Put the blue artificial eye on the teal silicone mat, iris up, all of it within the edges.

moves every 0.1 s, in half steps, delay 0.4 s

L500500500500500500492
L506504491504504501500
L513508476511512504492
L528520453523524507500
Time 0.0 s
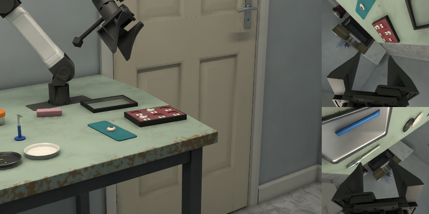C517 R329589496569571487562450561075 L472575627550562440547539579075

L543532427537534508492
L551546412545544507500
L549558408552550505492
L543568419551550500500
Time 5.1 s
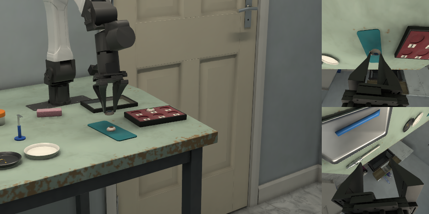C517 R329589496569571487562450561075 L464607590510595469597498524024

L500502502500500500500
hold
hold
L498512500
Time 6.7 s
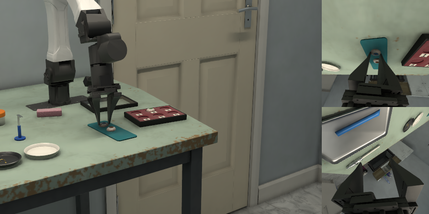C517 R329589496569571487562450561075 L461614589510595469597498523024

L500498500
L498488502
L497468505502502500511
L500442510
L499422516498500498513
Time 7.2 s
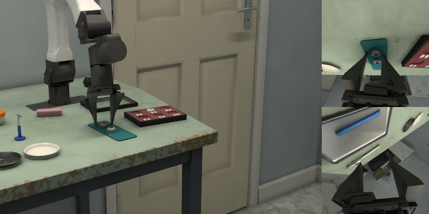C517 R329589496569571487562450561075 L461615589510594469597498523040

L494416529
L491428535498500500511
L490444531
L494466521
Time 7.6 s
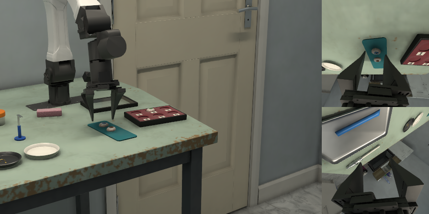C517 R329589496569571487562450561075 L460610591509595470597498523051

L496482509
hold
hold
hold
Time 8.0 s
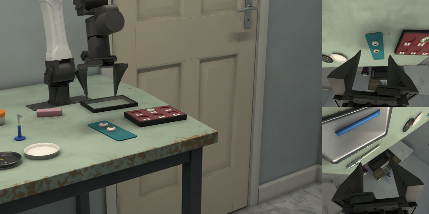C517 R329589496569571487562450561075 L459596596510595469597497523075

hold
hold
hold
hold
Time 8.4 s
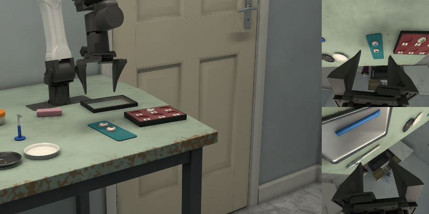C517 R329589496569571487562450561075 L458595598510595470597497523075

hold
hold
hold
hold
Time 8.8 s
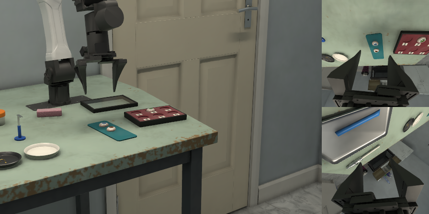C517 R329589496569571487562450561075 L458595598510595470597497523075

hold
hold
hold
hold
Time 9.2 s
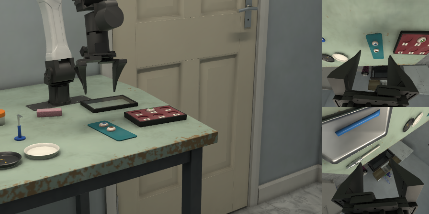C517 R329589496569571487562450561075 L458595598510595470597497523075

done
